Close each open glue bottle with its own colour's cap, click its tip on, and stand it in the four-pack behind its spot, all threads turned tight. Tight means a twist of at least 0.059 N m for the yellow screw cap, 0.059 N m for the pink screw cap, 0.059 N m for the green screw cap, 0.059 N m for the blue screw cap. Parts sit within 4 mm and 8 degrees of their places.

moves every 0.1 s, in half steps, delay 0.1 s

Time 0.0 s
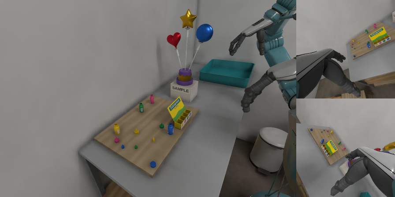C530 R609546417500600500404500529096t515488623i521606624m504606625e661547455 L570549317500600500596500471096t515512623i521394624m504394625e592545251

hold
R502494499 L502494499e490502507
R506478498e508480497 L506478498e481496515
R506460498501500502500e508464494 L506460498501500502500e490478514
R506448498e504456492 L506448498e502462511
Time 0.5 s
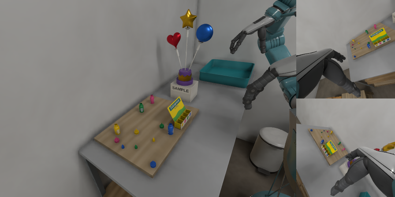C530 R610543416500600500404500529096t515488623i521606624m504606625e662545455 L570546316500600500596500471096t515512623i521394624m504394625e591544253

R502448499e500456490 L502448499e508458509
R496458501e500462493 L496458501e507462507
R494468502e501468497 L494468502e505468504
R494480502499500498500e502474503 L495480503499500498500e502472499
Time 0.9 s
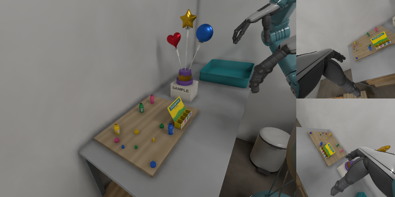C530 R610532416500600500404500529096t515488623i521606624m504606625e662536453 L571535316499600500596501472096t515512623i521394624m504394625e592536255

R494494502 L495494503
hold
L496504501
hold
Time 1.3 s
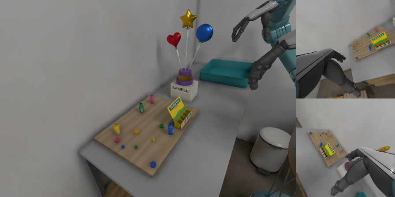C530 R609531417500600500404501529096t515488623i521606624m504606625e662532453 L570534317500600500596500472096t515512623i521394624m504394625e592533255

hold
B502501503
B510506512
B522514525
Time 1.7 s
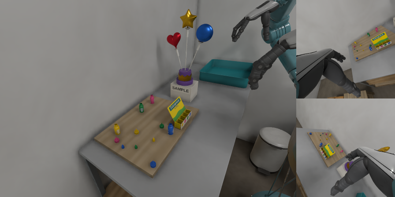C530 R608531416500600500404500528096t515488623i521606624m504606625e662532453 L569534316500600500596500472096t515512623i521394624m504394625e592533254

B533522538
B541528547
L498500497 B546532554
B548533557
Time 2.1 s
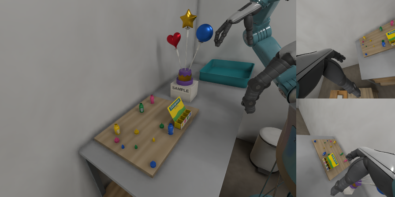C530 R580531399500600500401500516096t515488623i521606624m504606625e633532445 L554534295500600500599500485096t515512623i521394624m504394625e585533239

B547532556
B543529551
B536525543
B527518532
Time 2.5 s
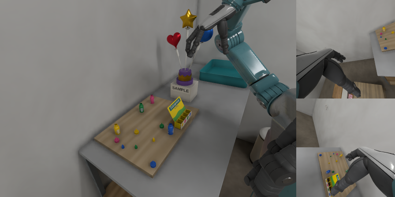C530 R547531371501600500400501499096t515488623i521606624m504606625e591532425 L538534264500600500600500501096t515512623i521394624m504394625e579533214

B516510519
hold
hold
hold
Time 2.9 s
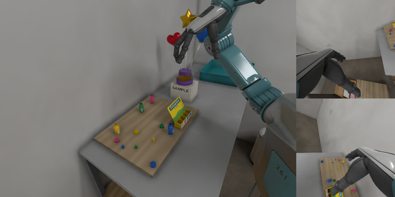C530 R538531363501600500400501494096t515488623i521606624m504606625e575532415 L535534255500600500600500506096t515512623i521394624m504394625e577533204

hold
hold
hold
hold
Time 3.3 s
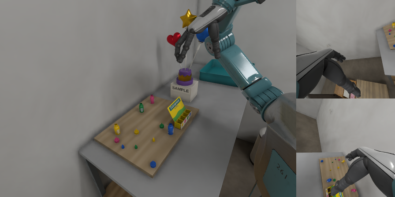C530 R539531363500600500400500494096t515488623i521606624m504606625e576532416 L536534256500600500600500506096t515512623i521394624m504394625e578533205

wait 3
Ri501500500
Ri502500500m501500500
Ri502500500m502500500
Rm502500500
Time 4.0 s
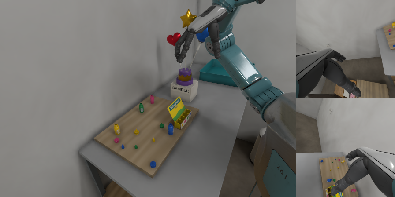C530 R539531363500600500400500494096t515488623i523605624m505606625e576532416 L536534256500600500600500506096t515512623i521394624m504394625e578533205

hold
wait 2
R489516495500492500500t500501500i500497501m500499500 L496522529507500500500t500499500i500501500m500501500e503498498
R477534487500482500500t500506501i500490501m500493500 L490544560516502499500t500494501i500506501m500507500e494506499
R464550483500472500500t500511501i500486501m500488500 L483560579524502500500t500489501i500511501m500512500e482518498
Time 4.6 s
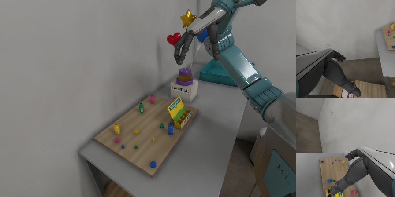C530 R537533362500600500401500490096t515489623i523604625m506606625e575533416 L535537260500600504600500506096t515511623i521396625m504394625e578533205

R458558480500464500500t500515501i501488500m500488500 L482568587530502499500t500485501i500514501m500512500e471528500
R457562479500460500500t500513500i501490500m500488500 L484572591533504499500t500487500i500512500m500512500
R458562478500460500500t500512500i500489500m500488500 L484572593533504499500t500488500i500511500m500512500
R457562476500462500500t500513500i500489500m500488500 L484572593534504501500t500494500i500509500m500511500
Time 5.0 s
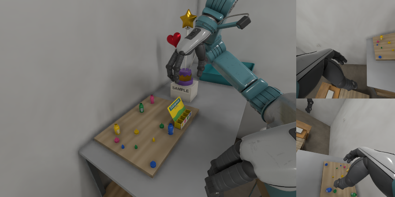C530 R529546358500600501407501464069t515505624i524587626m506590625e570541419 L531551279501597525600498503069t515495624i521412626m504410625e572538205

R455564477498462501500t500513500i500489500m500488500 L484572593536504500500t500494500i500504500m500505500
R455564477498462501500t500511500i500489500m500488500 L482572592535502498500t500499500i500500499m499500500
R457564479500462500500t500508500i500494500m500493500 L484572593533502499500t500492500i500504500m500502500
R457562479500462500500t500502500i500496500m500495500e476534497 L484572593534504501500t500499500i500502500
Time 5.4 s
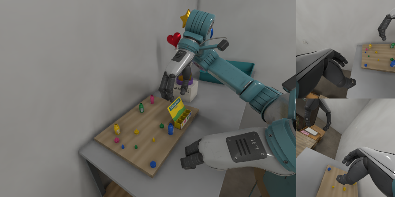C530 R519559353500600500420500439039t515520624i524573626m506575625e565551421 L528566300502588548600497501057t515489624i521417625m504417625e563547208

R457562476500462500500t500503500m500497500e478532496 L482574592534504501500t500495500i500504500
R457562476500462500500t500504499i500496499m500497499e474532491 L482574592533502499500t500501500i500499500
R455564477500460500500t500501500i500499500m500499500 L482574594533502499500i500499500
R457564479498460501500t500501500 L480576596534502501500i500499500
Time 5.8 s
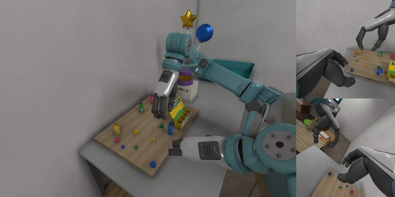C530 R510573348500600501441501419031t515524624i524569625m506571625e559558420 L524581321504574568600497497051t515485624i521420625m504419625e554558215

R458564478498462501500t500499500 L481576593534502501500
R458564478500462500500 L481576593534502501500
R459566479500462500500 L482576594534502501500
R467570484500462500500 L480576596534502501500
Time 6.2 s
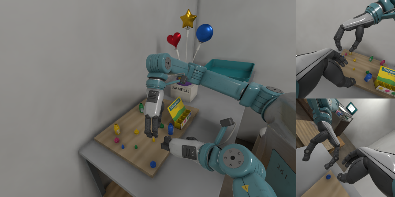C530 R501586343500600500466500406032t515523624i524570626m506571625e552566414 L521597342506555584600498494052t515486624i521420625m504419625e545578226

R478574489500462500500e477534477 L480576596532502500500e505618574
R488576493500460500500e483534482 L480578596527502501500e515606579
R494578499501460502500 L481578590520500501500e523594581
R497578499499462503500 L487580562511498502500e526578560
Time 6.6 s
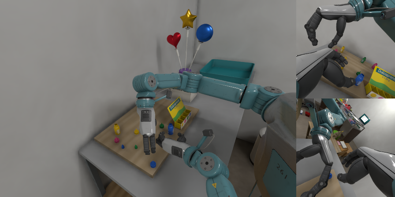C530 R497602340501600500495500400033t515523624i524570626m506571625e547573409 L517612363509535593600499491052t515486624i521420625m504419625e545602242

R500574500498462501500 L491576530504498502500
R502562499500468500500 L494548509
R500548500500476500500 L496518501
R500526500
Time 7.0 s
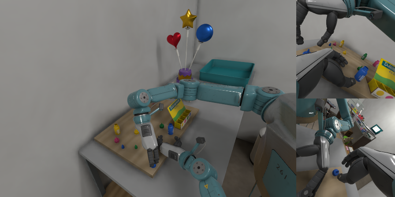C530 R497617340500600500520500402033t515523624i524570626m506571625e544582405 L516624369508532594600500492052t515486624i521420625m504419625e550614251

R500508500
R500500500
hold
R500502500
R503512501
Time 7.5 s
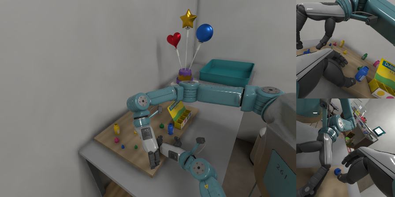C530 R497619340500600499523499403033t515523624i524570626m506571625e544583404 L516624369508532594600500492052t515486624i521420625m504419625e550614251

R503524501503500501500
R501534502
R502538499500498500500
R500526500
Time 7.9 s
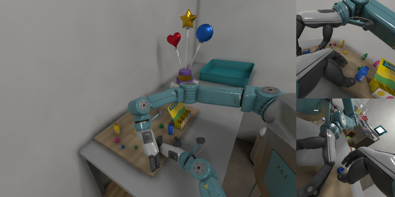C530 R497625341500600501523501403033t515523624i524570626m506571625e544585404 L516624369508532594600500492052t515486624i521420625m504419625e550614251

R500508500
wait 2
R500502500t500504500i500494499m500495500
R500500500i500494500
Rt500504500i500499500
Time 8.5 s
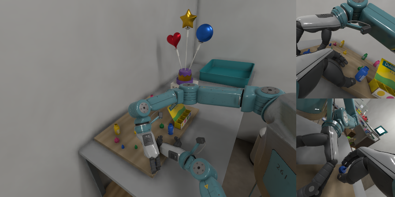C530 R497627340500600500524500403031t515523624i524569625m506570625e544587405 L516624369508532594600500492052t515486624i521420625m504419625e550614251

Rt500504500m500495500
R499500503m500495500
Rt500503500m500495500
Rt499504500m500495500
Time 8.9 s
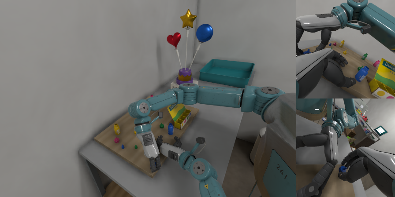C530 R497626341500600500524500403023t516528624i524568626m506563625e544587405 L516624369508532594600500492052t515486624i521420625m504419625e550614251

Rt500503499i499496499m500499499
Rt500508498i499494499m500497498
hold
Rt500503499i500499500m500498499
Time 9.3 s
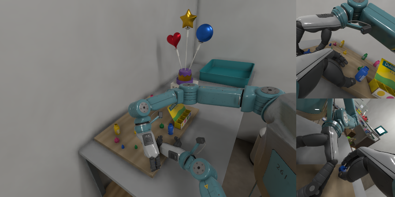C530 R497626341500600500524500403019t516530624i523565625m506562625e544587405 L516624369508532594600500492052t515486624i521420625m504419625e550614251

R500496500t500504499i500499500m500496499
R500476500t500505499i500498500e500482500
R499452498t500504499i500499499e498470497
R500430500
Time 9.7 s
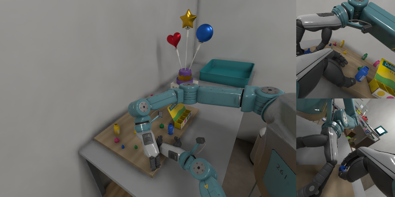C530 R497625341500600500524500403018t516531624i523564625m506562625e544586405 L516624369508532594600500492052t515486624i521420625m504419625e550614251

R502422503500496500500t500506499i500499500m500495498
R511424519500478500500t500507498i500498500 L500500500
R523438538502452499500
R531466556502424499500t500508498i499497499m500494498
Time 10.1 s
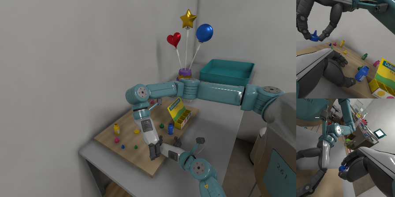C530 R498609342500600500530500405017t516531624i524564625m506562625e543578403 L516624369508532594600500492052t515486624i521420625m504419625e550614251

R537494569500406500500t500509498i499496499m500493497e492482484
R538506566499408498500t500510497m500492497e498472494
R533508560502418499500t500511497i500496499e504450499
R530508555502422499500e512426499
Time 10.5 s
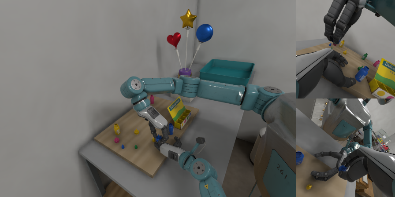C530 R505605355500600500579500439016t516531624i523563625m507561625e542574400 L516624369508532594600500492052t515486624i521420625m504419625e550614251

R532508558502422499500e516414499
R534506561502418499500e523418501
R536508567502422499500e531438513
R539510572502432499500e536458531
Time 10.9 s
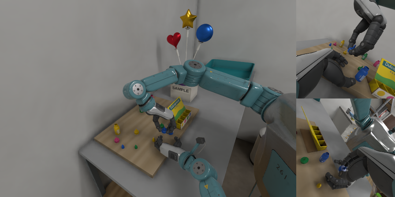C530 R512607368500600500600500493016t516531624i524563625m507561625e546558401 L516624369508532594600500492052t515486624i521420625m504419625e550614251

R536510567499454498500e534482542
R530506555e530492540
R518506534t500509497i499497499m499494497e518500526
R507502514t500507499i499498500m499495498e507500510
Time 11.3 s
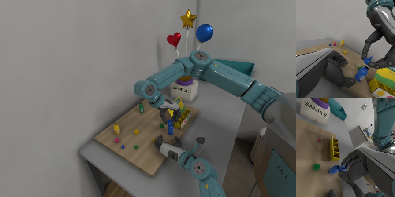C530 R519608382500600500596500527016t516531624i524563625m507561625e553552409 L516624369508532594600500492052t515486624i521420625m504419625e550614251

R501500502e502502503
Rt500508498
Ri500498499
hold
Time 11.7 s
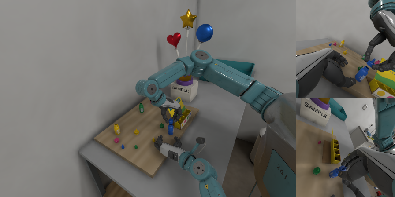C530 R520609383500600500596500527017t516531624i523563625m506561625e554552411 L516624369508532594600500492052t515486624i521420625m504419625e550614251

R499504498
R499508498503500501500
R499512498
R500516500
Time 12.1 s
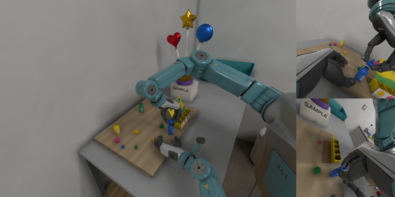C530 R520610383500600501596500527016t516531624i524563625m506561625e554552410 L516624369508532594600500492052t515486624i521420625m504419625e550614251

R500518500
R500518500
R500514500
R500506500
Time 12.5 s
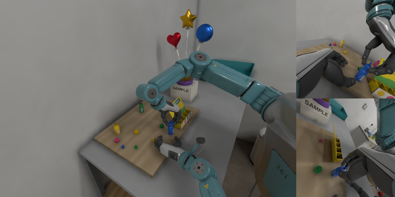C530 R520613383500600501596500527016t516531624i524563625m506561625e553554411 L516624369508532594600500492052t515486624i521420625m504419625e550614251

hold
Rt500509498i499497500m500494498
Rt500511497i499496499m500493498
R500504500500516500500
R498504501500540500500
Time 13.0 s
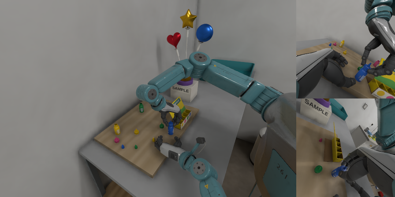C530 R520613383500600501597500525016t516531624i523563625m506561625e553554411 L516624369508532594600500492052t515486624i521420625m504419625e550614251

R498504501500570500500m500493497e511504517
R498504501500596500500
R498504501500610500500
R499504503498614501500e549540568
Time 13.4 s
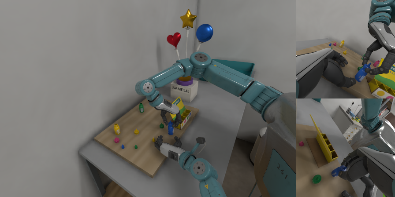C530 R520614383500600501596500470016t516531624i523563625m506561625e556555414 L516624369508532594600500492052t515486624i521420625m504419625e550614251

R499504503498616501500
R499504503500616500500e574544573
R499502503500616500500
R501504504498616501500
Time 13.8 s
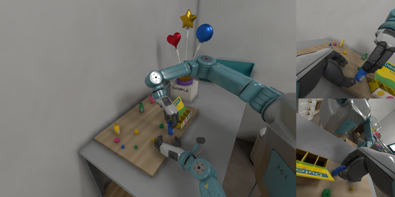C530 R520614383501600501542501409016t516531624i523562625m506561625e568563429 L516624369508532594600500492052t515486624i521420625m504419625e550614251

R501504504498616501500e594530550
R501504502498616501500
R501504502498612501500
R503504501498606501500
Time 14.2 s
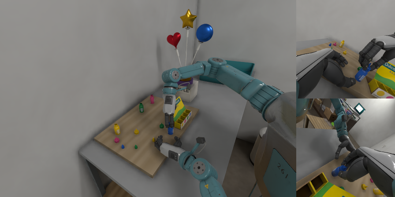C530 R520614384501600501460501408016t516531624i523562625m506561625e586570440 L516624369508532594600500492052t515486624i521420625m504419625e550614251

R502504499498602501500
R502502499498600501500
R503504501498600501500
R500504500498602501500
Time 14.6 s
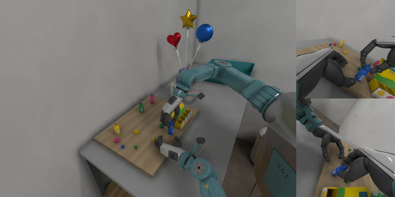C530 R520614384501600500409501459016t516531624i523562625m506561625e595575442 L516624369508532594600500492052t515486624i521420625m504419625e550614251

R500502500500604500500
R502502499500608500500
R501504497501612502500
R499504498501616502500e397434437
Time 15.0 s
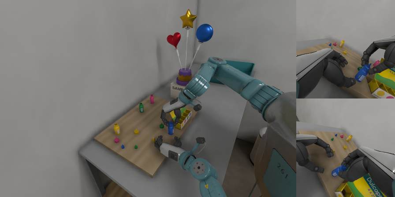C530 R521614384500600499406501534016t516531624i523562625m506561625e586569439 L516624369508532594600500492052t515486624i521420625m504419625e550614251

R499504498500616500500e402436426
R500504500502616499500e413440419
R502504499502616499500e426450420
R500502500503616501500e443452423
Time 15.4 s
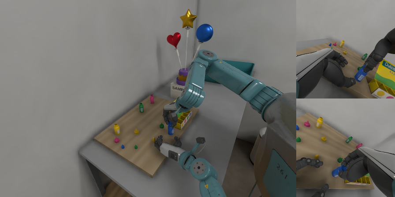C530 R520614383500600499462500593016t516531624i523562625m506561625e566556425 L516624369508532594600500492052t515486624i521420625m504419625e550614251

R500504500503614501500e456458428
R500502500500598500500e470470445
R499502498500576500500e482472456
R500504500500546500500e494470466
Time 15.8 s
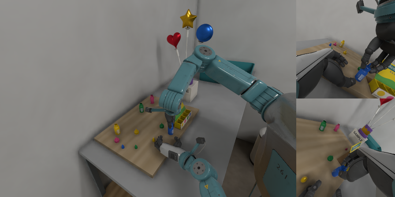C530 R520614383499600500536500593016t516531624i523562625m506561625e557547411 L516624369507532594600500492052t515486624i521420625m504419625e550614251

R500502500
R500502500500504500500
hold
hold
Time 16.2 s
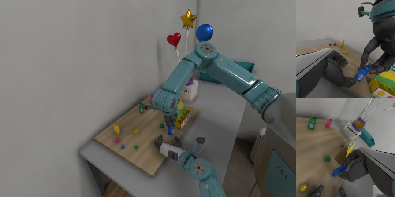C530 R520614383499600501549500587016t516531624i523562625m506561625e556543406 L516624369508532594600500492052t515486624i521420625m504419625e550614251

R500496500
R498490501
R498482501t499510497i500497499m500495498
R500476500500498500500t499508498i500499500
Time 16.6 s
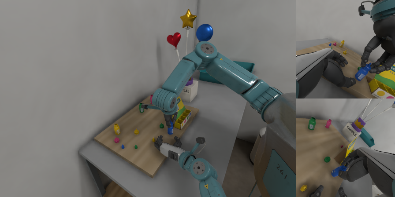C530 R520613383499600501549500587016t516531624i523563625m506561625e557543406 L516624369508532594600500492052t515486624i521420625m504419625e550614251

R500472500500482500500
R496470498500458500500
R488472496500430500500i500498499
R479476495502408499500e528490524
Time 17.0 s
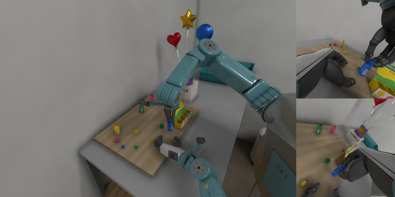C530 R519607383499600500529500596017t516531624i524563625m507561625e559541408 L516624369508532594600500492052t515486624i521420625m504419625e550614251

R474482494500398500500t500510497i500497499e535496534
R470486491500396500500t500511497i499496499m499493498e533520552
R468490492500396500500e529548565
R467492494500396500500t500511497e534560568
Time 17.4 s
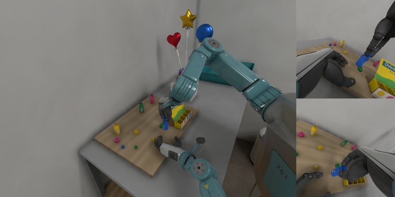C530 R514603381499600500456500590016t516531624i524563625m506561626e565541415 L516624369508532594600500492052t515486624i521420625m504419625e550614251

R469492490500396500500m500493497e538562563
R471490486500396500500e537562555
R483486482500396500500e543552548
R498484479499396498500e544542540
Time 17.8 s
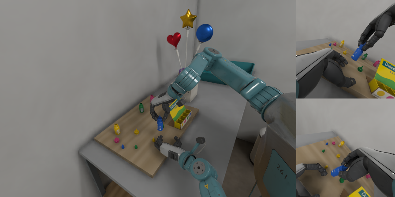C530 R507601378500600500406500534016t516531624i524563625m506561626e573554429 L516624369508532594600500492052t515486624i521420625m504419625e550614251

R513486479499396498500e542538534
R523488480499396498500e534532525
R528494481499396498500
R529500483499396498500
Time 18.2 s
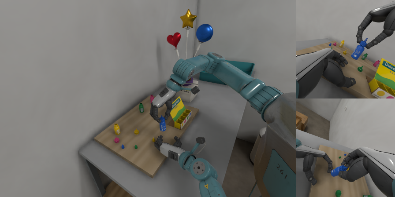C530 R511598374501600500408501460016t516531624i524563625m506561626e581562436 L516624369508532594600500492052t515486624i521420625m504419625e550614251

R524512486499396498500
R518522488499396498500
R510530490499394498500e455504480
R505534494500394500500e444498471
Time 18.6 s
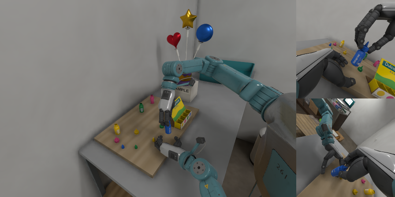C530 R515601371501600501462501408016t516531624i524563625m506561626e579566436 L516624369507532594600500492052t515486624i521420625m504419625e550614251

R502534499500394500500e433496458
R500532500500396500500e425502450
R499528498500412500500e437502453
R500524500500432500500
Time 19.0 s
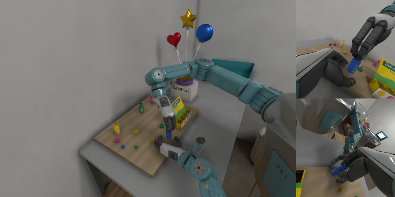C530 R516608371501600500536500407016t516531624i524563625m506561626e566566428 L516624369507532594600500492052t515486624i521420625m504419625e550614251

R501520502500458500500
R500516500t500510497i500497499
R500510500t500507498i500498500m500495498
hold
